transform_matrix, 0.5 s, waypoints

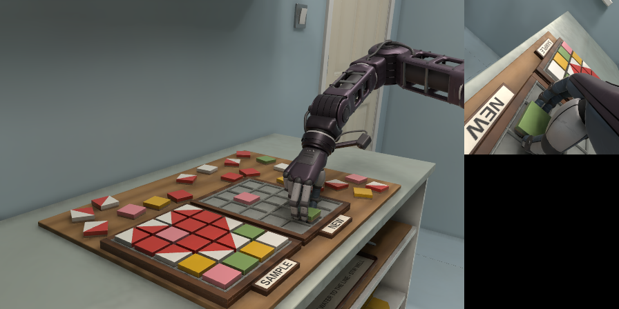R 399 -25 39, 0 0 -100, 21 98 0, 37, tips 13 13 104, 20 63 105, 6 63 106, -8 36 47, -18 35 43. Base. Camera 238 734 360, 37 -89 -27, -92 -40 4
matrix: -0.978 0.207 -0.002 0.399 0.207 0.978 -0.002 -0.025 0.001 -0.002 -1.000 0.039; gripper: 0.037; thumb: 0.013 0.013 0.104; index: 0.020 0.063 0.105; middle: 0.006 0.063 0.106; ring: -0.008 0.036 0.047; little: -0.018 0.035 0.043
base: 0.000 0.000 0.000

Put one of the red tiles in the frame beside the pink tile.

matrix: -0.978 0.207 -0.001 0.398 0.207 0.978 -0.002 -0.025 0.001 -0.002 -1.000 0.037; gripper: 0.050; thumb: 0.013 0.007 0.104; index: 0.020 0.070 0.105; middle: 0.006 0.071 0.106; ring: -0.008 0.034 0.052; little: -0.018 0.034 0.047
